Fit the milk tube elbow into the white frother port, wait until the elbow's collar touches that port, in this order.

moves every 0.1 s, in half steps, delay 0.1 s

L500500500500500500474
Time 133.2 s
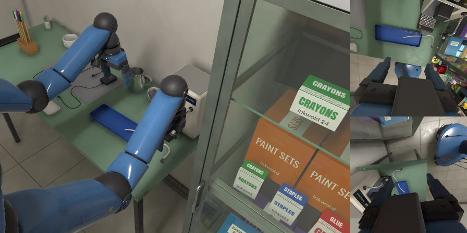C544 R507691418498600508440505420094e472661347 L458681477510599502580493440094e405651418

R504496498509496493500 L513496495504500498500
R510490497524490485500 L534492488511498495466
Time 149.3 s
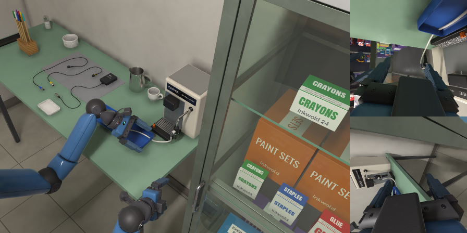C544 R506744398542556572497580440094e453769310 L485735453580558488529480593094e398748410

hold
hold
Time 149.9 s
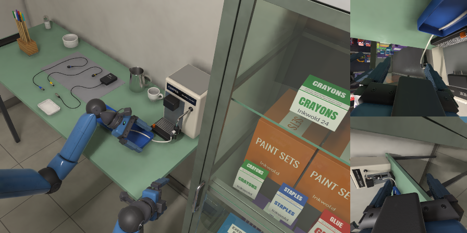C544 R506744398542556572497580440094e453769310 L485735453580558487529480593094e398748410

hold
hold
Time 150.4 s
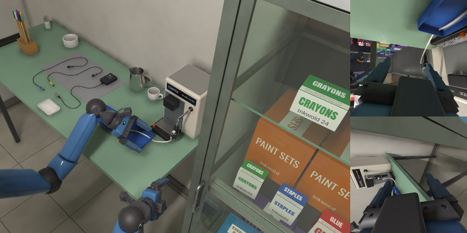C544 R506744398542556572497580440094e453769310 L485735453580558487529480593094e398748410

done
